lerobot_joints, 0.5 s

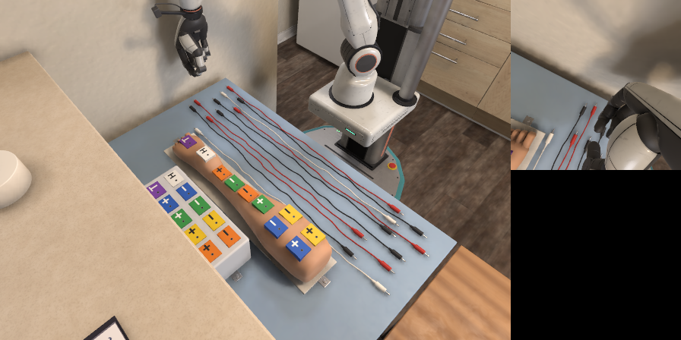R joints 36 15 86 -28 88 38, 540 -293 166, 12 53 -84, -10 -83 -54, 7, tips 25 46 155, 25 88 157, 9 62 106, -14 57 94, -31 55 85. Torso joints 362. Base. Camera 1013 553 860, -39 -48 -79, -74 67 -3
{"j1.pos": 35.6, "j2.pos": 15.3, "j3.pos": 86.5, "j4.pos": -28.0, "j5.pos": 87.7, "j6.pos": 37.8, "grip.pos": 5, "thumb_x.pos": 24.5, "thumb_y.pos": 45.9, "thumb_z.pos": 154.7, "index_x.pos": 25.5, "index_y.pos": 87.5, "index_z.pos": 156.7, "middle_x.pos": 8.9, "middle_y.pos": 61.6, "middle_z.pos": 105.6, "ring_x.pos": -14.1, "ring_y.pos": 56.9, "ring_z.pos": 93.8, "little_x.pos": -30.6, "little_y.pos": 55.3, "little_z.pos": 84.9, "t1.pos": 362.0, "forward.pos": 0.0, "left.pos": 0.0, "turn_left.pos": 0.0}

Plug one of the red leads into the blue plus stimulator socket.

{"j1.pos": 31.8, "j2.pos": 24.3, "j3.pos": 79.4, "j4.pos": -43.7, "j5.pos": 101.2, "j6.pos": 74.4, "grip.pos": 5, "thumb_x.pos": 24.5, "thumb_y.pos": 45.7, "thumb_z.pos": 154.8, "index_x.pos": 25.4, "index_y.pos": 87.5, "index_z.pos": 156.7, "middle_x.pos": 8.8, "middle_y.pos": 61.7, "middle_z.pos": 105.9, "ring_x.pos": -13.7, "ring_y.pos": 56.9, "ring_z.pos": 93.0, "little_x.pos": -29.9, "little_y.pos": 55.3, "little_z.pos": 84.1, "t1.pos": 362.0, "forward.pos": 0.0, "left.pos": 0.0, "turn_left.pos": 0.0}
